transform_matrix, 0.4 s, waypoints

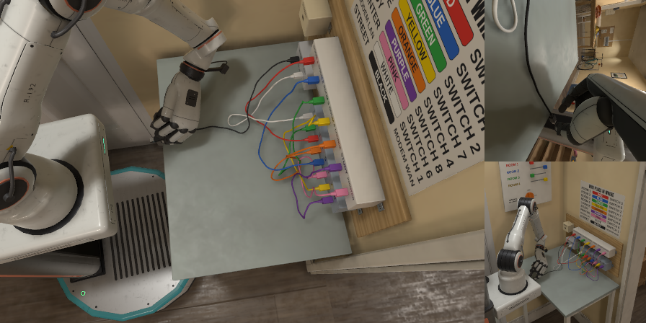R 312 171 44, -74 3 -68, -3 -100 -1, 9, tips 21 45 176, 31 88 178, 1 62 106, -14 58 94, -31 55 85. Camera 451 -270 920, 7 32 -95, 97 -24 -1
matrix: 0.675 -0.030 -0.737 0.312 -0.012 -0.999 0.030 0.171 -0.738 -0.012 -0.675 0.044; gripper: 0.009; thumb: 0.021 0.045 0.176; index: 0.031 0.088 0.178; middle: 0.001 0.062 0.106; ring: -0.014 0.058 0.094; little: -0.031 0.055 0.085

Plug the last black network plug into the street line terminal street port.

matrix: 0.679 0.008 -0.735 0.302 0.009 -1.000 -0.003 0.169 -0.735 -0.005 -0.679 0.022; gripper: 0.010; thumb: 0.021 0.044 0.176; index: 0.030 0.089 0.178; middle: 0.000 0.062 0.106; ring: -0.014 0.057 0.094; little: -0.030 0.055 0.084
